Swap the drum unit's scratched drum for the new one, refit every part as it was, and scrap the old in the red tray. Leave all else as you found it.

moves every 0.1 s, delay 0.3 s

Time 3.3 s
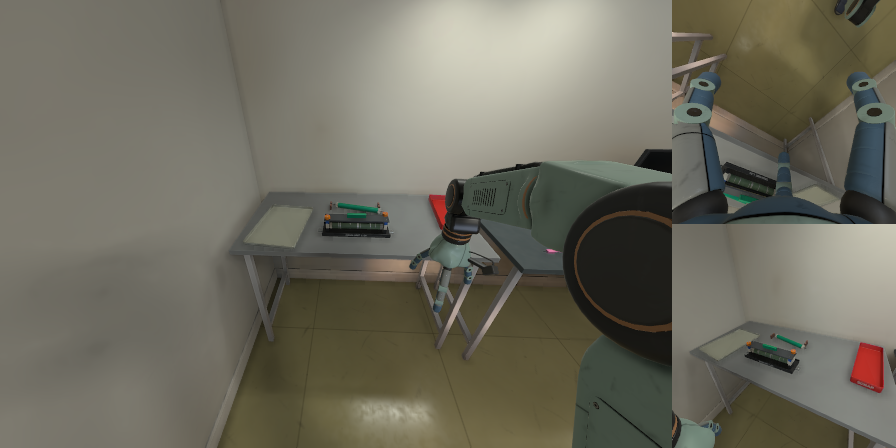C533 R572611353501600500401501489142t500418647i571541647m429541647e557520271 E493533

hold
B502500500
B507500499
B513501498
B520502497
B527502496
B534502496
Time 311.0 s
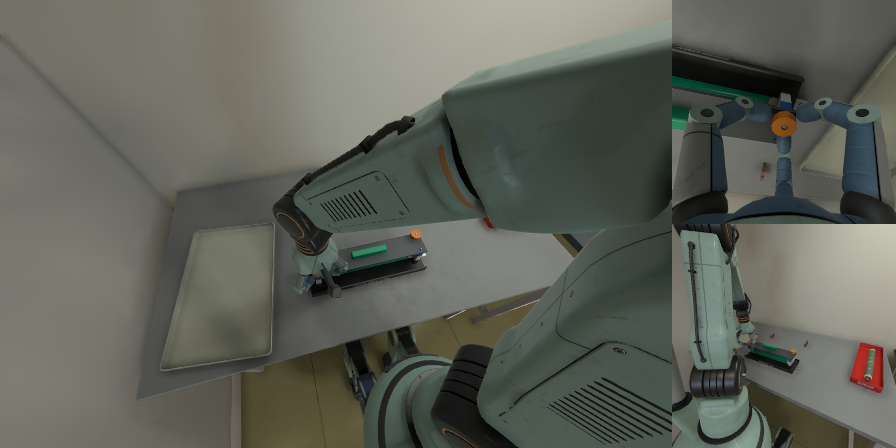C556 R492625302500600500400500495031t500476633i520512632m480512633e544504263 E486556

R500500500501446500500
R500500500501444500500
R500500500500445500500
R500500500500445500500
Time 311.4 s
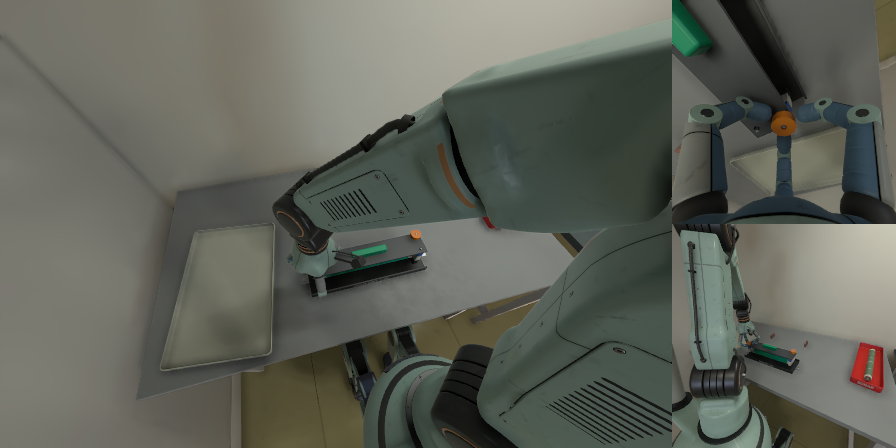C556 R492625302500600500436500423031t500476633i520512632m480512633e544504263 E486556

R500500500500444500500
R500500500501445500500
R500500500501449500500
R500500500500467500500
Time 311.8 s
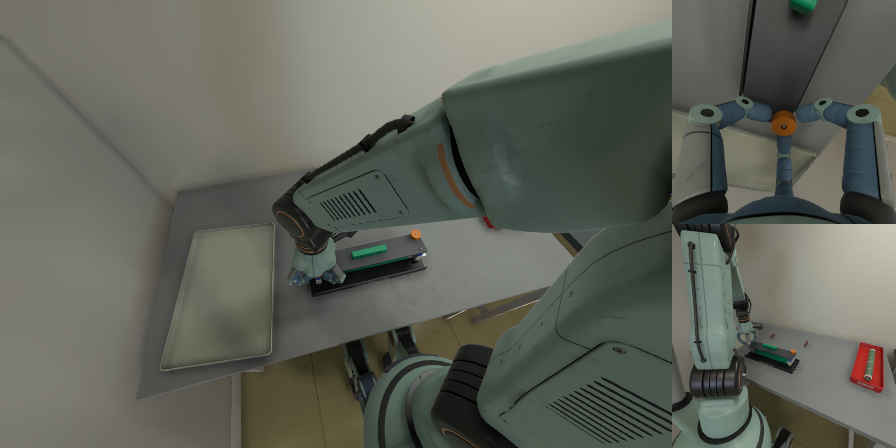C556 R492625302500600500515500401031t500476633i520512632m480512633e544504263 E486556

hold
hold
hold
Rt500505500i496498501m504497500
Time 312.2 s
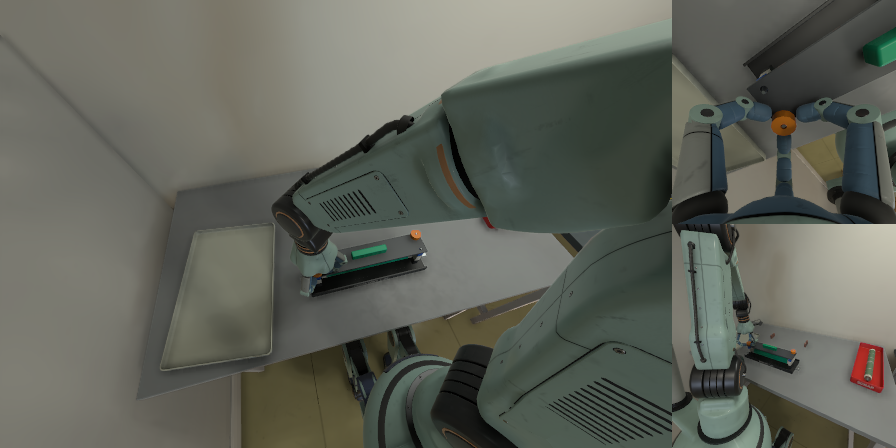C556 R491625302500600500568500426031t500476633i520512632m480512633e544504263 E486556

R500500500500501500500
R500500500500502500500t500505500i496497500m505497500
R500500500500504500500t500501500i499499500m501500500
R500500500500511500500t500505496i492495494m509495494
R500500500500520500500t500510492i485491488m515491488
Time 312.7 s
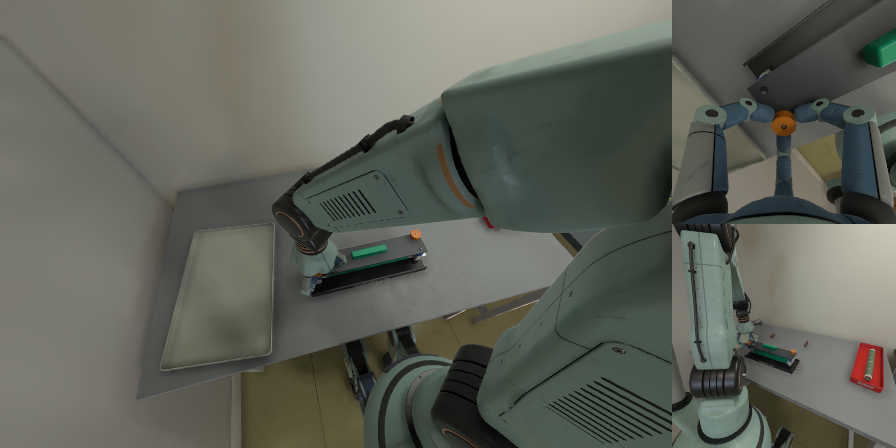C556 R491625302500600500567500426025t500480633i517510633m482510633e544504263 E486556

R500500500500534500500t500512491i483491486m517490486
R501499500500547500500t500510493i485492489m514491489
R501499500500553500500
R501499500500554500500t500511494i484492489m515491489
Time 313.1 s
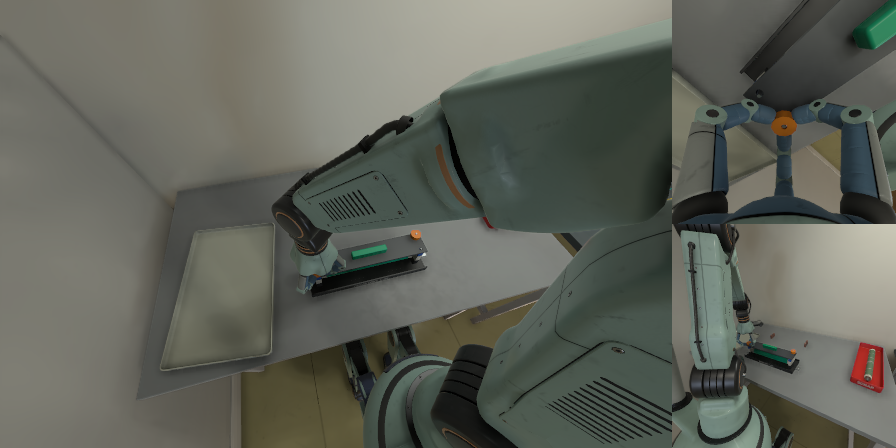C556 R491625302500600500548500412020t500482632i516509632m485509632e544504263 E486556

R501499500500554500500t500512493i483491488m517491488
R500499500499554500500m517491487
R500499500499554500500t500511493i484491489m517491488
R501499500500553500500t500510493i485491489m516492489
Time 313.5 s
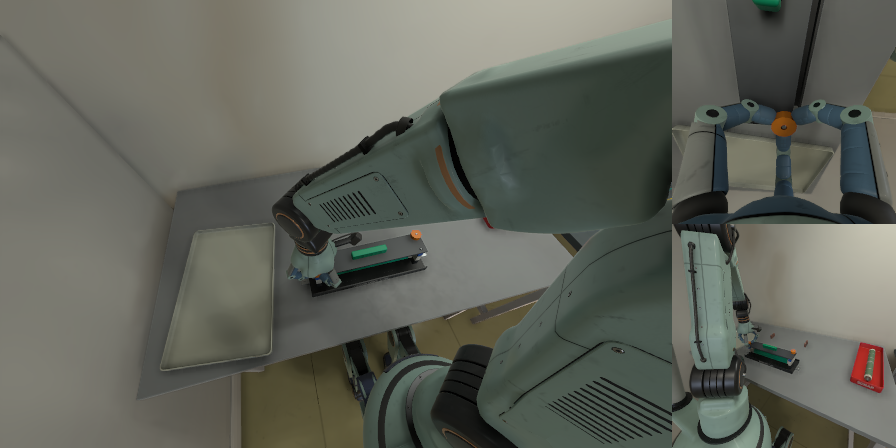C556 R492625302500600500472500404020t500482631i515509631m484508631e544504263 E486556

R501499499500554500500
R500499499500553500500t500509494i486492490m514492490
R500499499500553500500
R500499499500554500500
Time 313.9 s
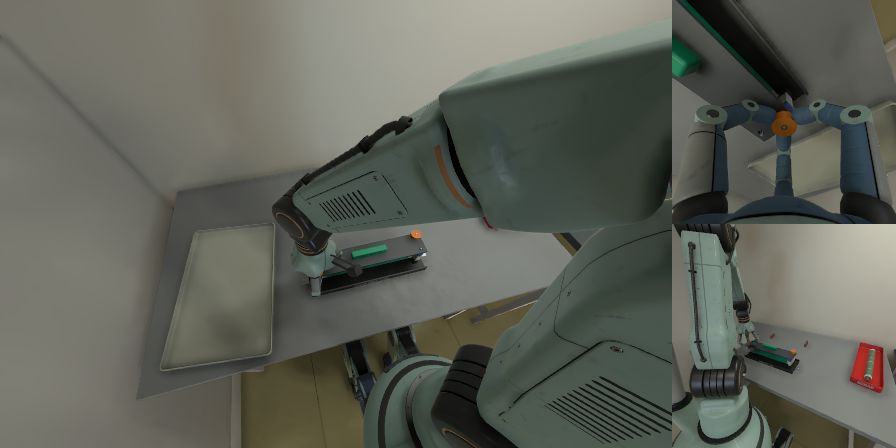C556 R492625302500600500411500454020t500482631i515509632m484509631e544504263 E486556

R500499500500554500500
R500499500500554500500
R500499499500553501500
R500499499500553501500
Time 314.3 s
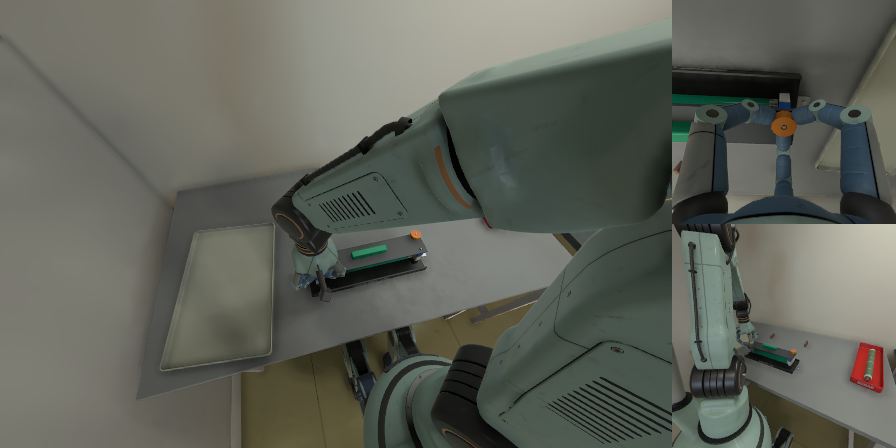C556 R491625302500600500406500533020t500482631i515509632m484508631e544504263 E486556

R500499500499554500500
R500499500499554500500
R500499500500554500500
R500499500500553500500
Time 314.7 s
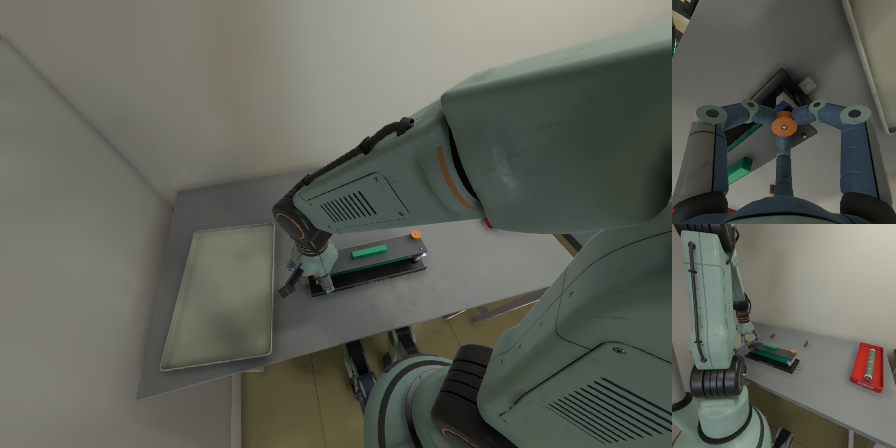C556 R491625302500600500458500591020t500482631i515509632m484509631e544504263 E486556

R500499500500554500500
R500499500500553500500
R500499500500553500500
R500499500500554500500
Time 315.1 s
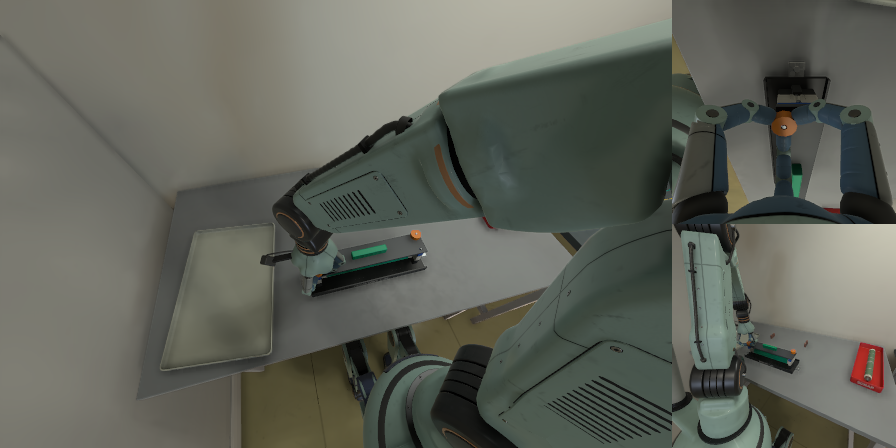C556 R492625302500600500538500593020t500482631i515509632m484508631e544504263 E486556

R500499500500554500500
R500499500500553500500
R500499500500553500500
R500499500500551500500
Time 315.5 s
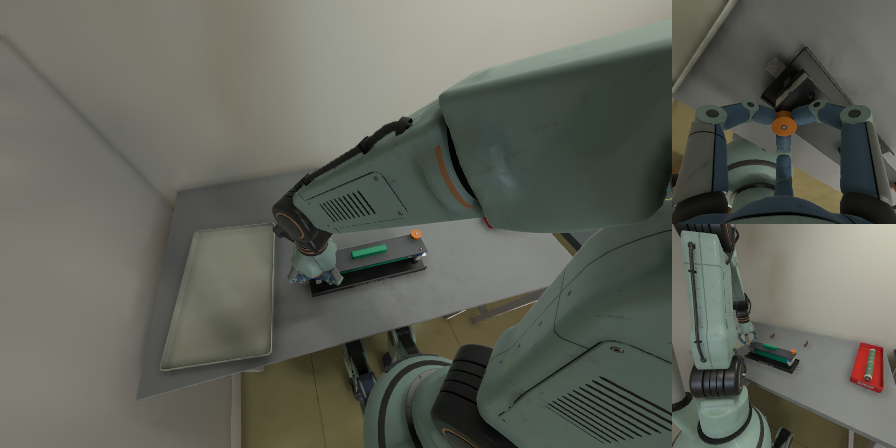C556 R492625302500600500593500536020t500482631i515509632m484508631e544504263 E486556

R500499500500532500500
hold
R500499500500502500500t500507495i489494492m512494492
Rt500506496i491495494m509495494
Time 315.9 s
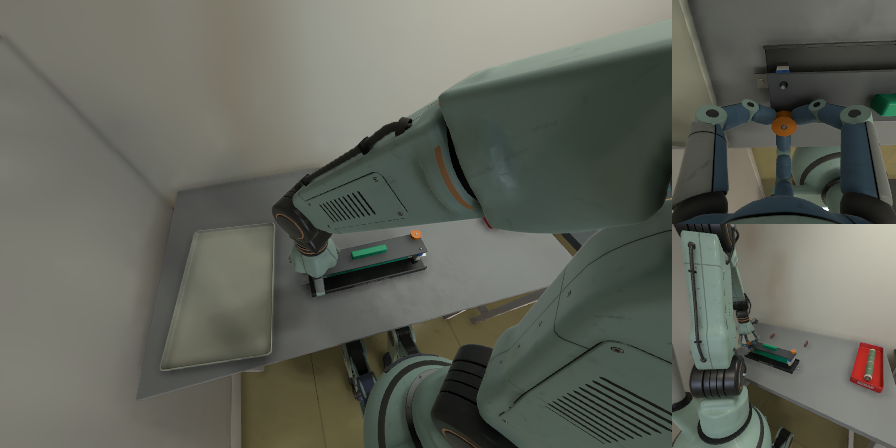C556 R491625302500600500593500464020t500482631i515509632m484508631e544504263 E486556

hold
hold
Rm510495493
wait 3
R500499500500499500500t500503498i494497497m505497497
Rt500499500i499500500m501500500
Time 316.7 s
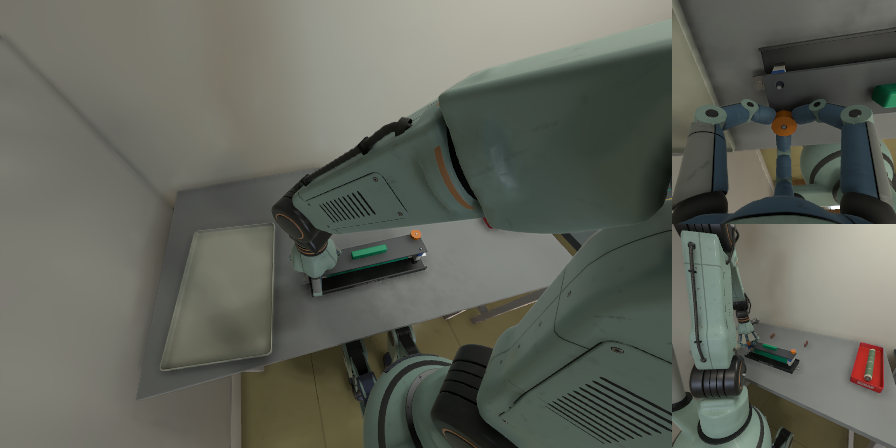C556 R491625302500600500592500460020t500481631i516509632m484509632e544504263 E486556

R500499500500498500500t500498500i502501500m498501500
R500499500500494500500t500496500i503502500m497502500
R500499500500476500500
R500500500500456500500t500498500
R500500500500447500500i501501500m499501500
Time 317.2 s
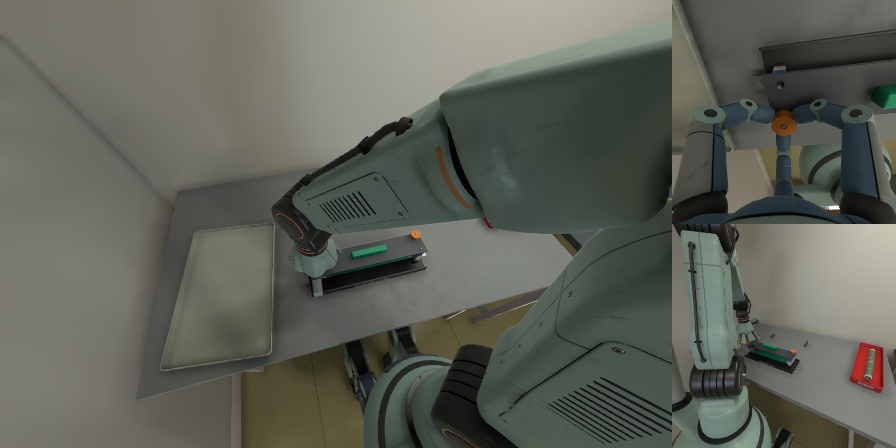C556 R491625302500600500592500462023t500480632i517510632m483509632e544504263 E486556

R501500500500445500500i501501500m499501500
R501500500500445500500
R500500500500445500500
R500500500500446500500i501500500
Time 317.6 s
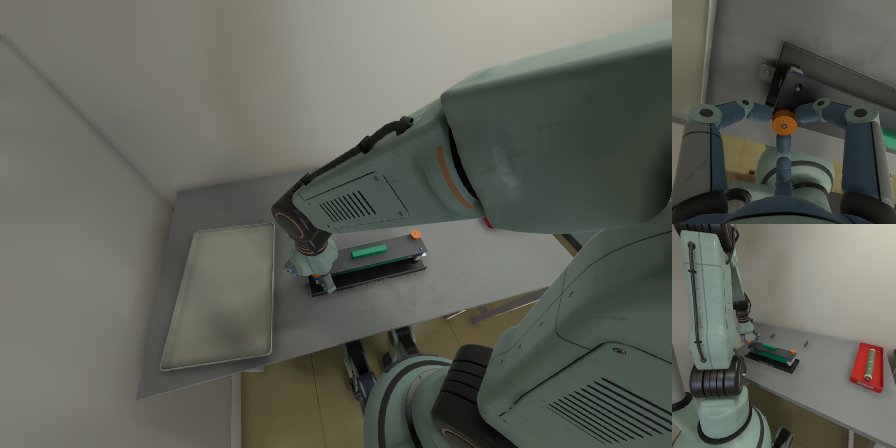C556 R491625302500600500599500517029t500477632i519511632m481511632e544504263 E486556

R500500500500445500500t500499501
R500500500500446500500
R500500500500444500500
R500500500500445500500
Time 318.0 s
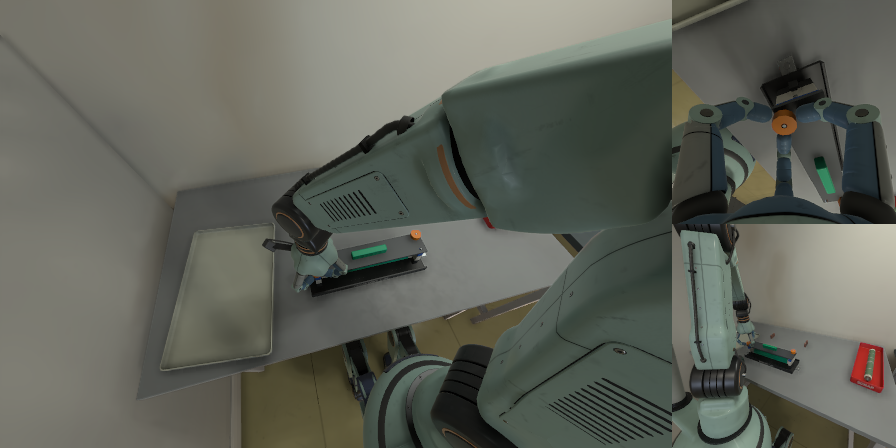C556 R492625302500600500554500584030t500477632i520512632m480511632e544504263 E486556

R500500500500445500500
R500500500500446500500
R500500500500445500500
R500500500500444500500
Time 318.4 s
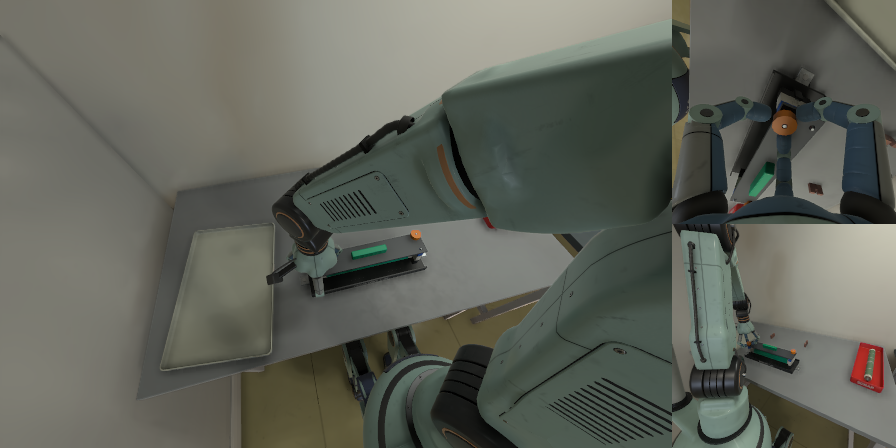C556 R492625302500600500473500596031t500476633i520512632m480511632e544504263 E486556

R500500500500445500500
R500500500500446500500
R500500500501445500500
R500499500501444500500
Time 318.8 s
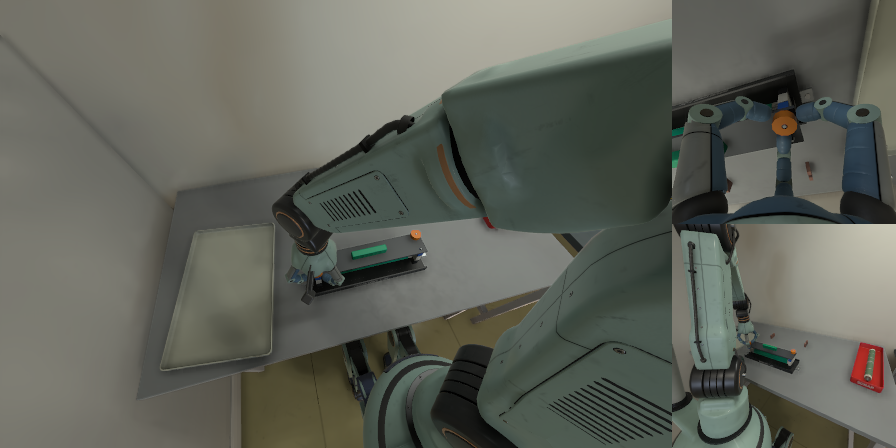C556 R492625302500600500411500545031t500476633i520512632m480511632e544504263 E486556

R500499500500446500500
R500500500500446500500
R500500500500444500500
R500500500500444500500
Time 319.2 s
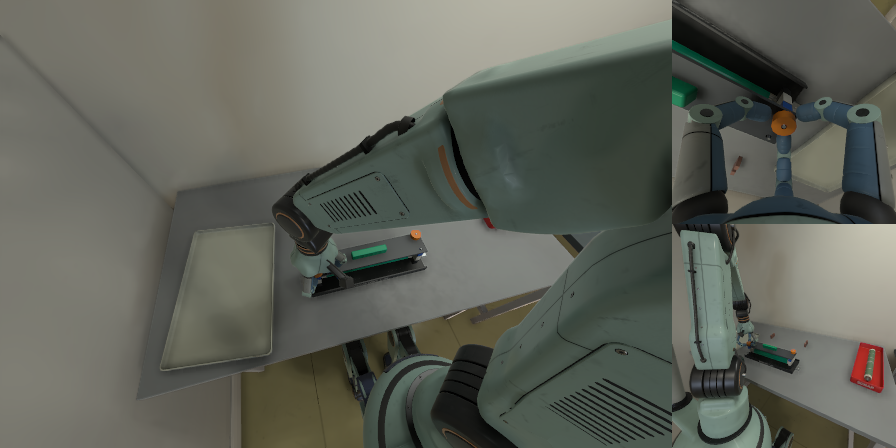C556 R492625302500600500407500464031t500476633i520512632m480511632e544504263 E486556

R500500500500446500500
R500500500500446500500
R500500500501444500500
R500500500501445501500
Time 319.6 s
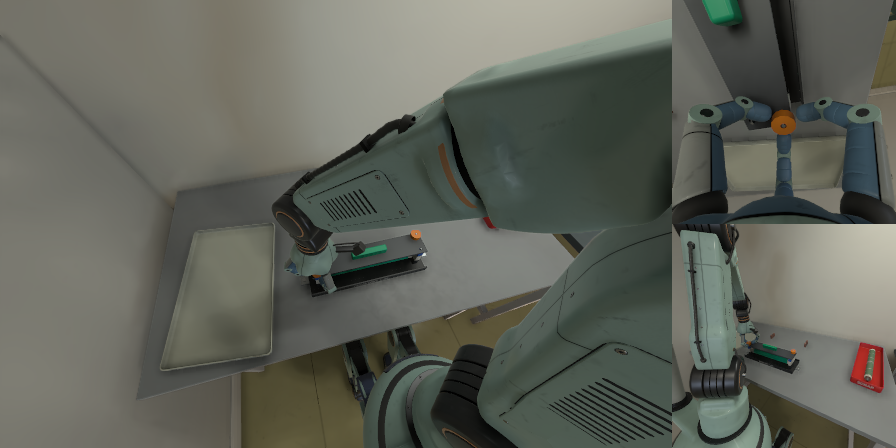C556 R492625302500600500464500407031t500476633i520512632m480511632e544504263 E486556

R500500500500448500500
R500500500500468500500
hold
R500500500500498500500
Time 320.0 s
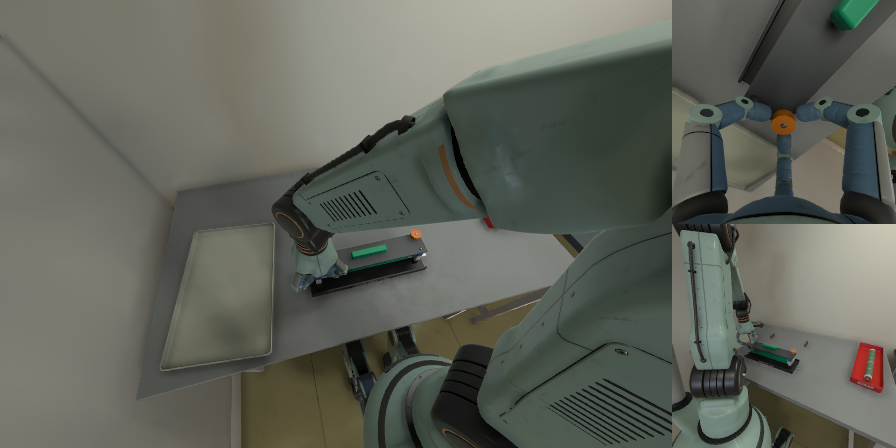C556 R492625302500600500544500410031t500476633i520512632m480511632e544504263 E486556

R500500500500500500500
Rt500505500i496498500m504498500
hold
R500501501500501500500t500505500
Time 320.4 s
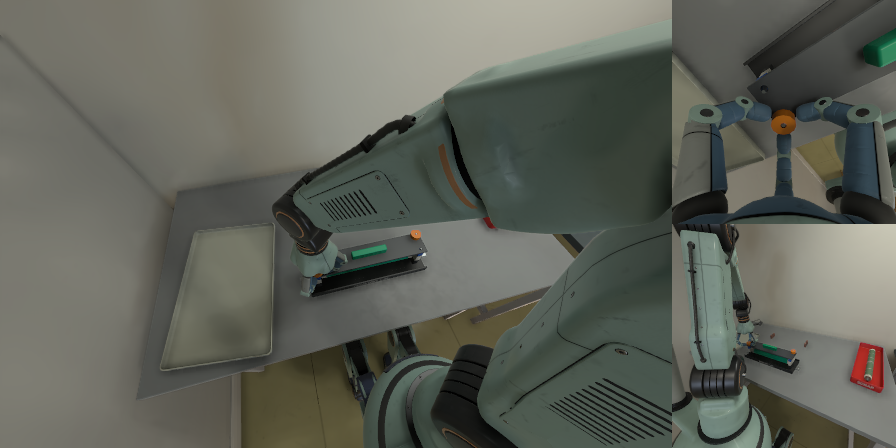C556 R491625302500600500568500427031t500476633i520512632m480511632e544504263 E486556

R500501501500502500500t500501500i496498500m503498500
R500501500500504500500t500505496i491495495m508495495
R500501500500511500500t500512492i483490487m517490487
R500501500500520500500t500517487i477487479m523487479
